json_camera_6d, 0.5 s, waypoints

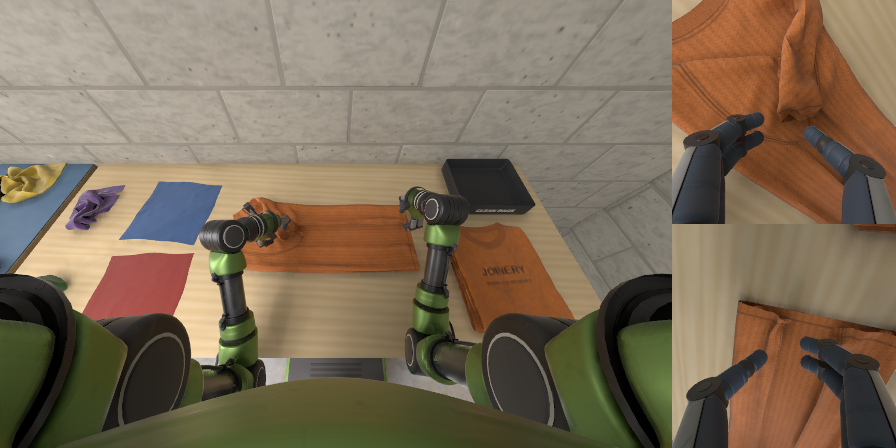R 235 -23 758, 0 33 94, 30 90 -31, 36, tips 0 -27 146, 12 26 147, -12 25 147. L -193 28 724, 0 20 98, 79 -60 13, 43, tips 0 31 146, 12 -30 147, -12 -29 147. Base. Head 0 58. Camera 721, 0 -53 -85
{"right": {"position": [0.235, -0.023, 0.758], "rotation": [0.954, -0.285, 0.097, 0.301, 0.901, -0.314], "gripper": 0.036, "thumb": [0.000, -0.027, 0.146], "index": [0.012, 0.026, 0.147], "middle": [-0.012, 0.025, 0.147]}, "left": {"position": [-0.193, 0.028, 0.724], "rotation": [-0.616, -0.772, 0.156, 0.788, -0.603, 0.126], "gripper": 0.043, "thumb": [0.000, 0.031, 0.146], "index": [0.012, -0.030, 0.147], "middle": [-0.012, -0.029, 0.147]}, "base": [0.000, 0.000, 0.000], "head": [0.000, 1.011]}

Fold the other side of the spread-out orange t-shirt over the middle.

{"right": {"position": [0.232, -0.024, 0.750], "rotation": [0.950, -0.292, 0.107, 0.311, 0.893, -0.325], "gripper": 0.036, "thumb": [0.000, -0.026, 0.146], "index": [0.012, 0.025, 0.147], "middle": [-0.012, 0.026, 0.147]}, "left": {"position": [-0.193, 0.027, 0.718], "rotation": [-0.616, -0.772, 0.158, 0.788, -0.603, 0.128], "gripper": 0.044, "thumb": [0.000, 0.030, 0.146], "index": [0.012, -0.029, 0.147], "middle": [-0.012, -0.030, 0.147]}, "base": [0.000, 0.000, 0.000], "head": [0.000, 1.012]}
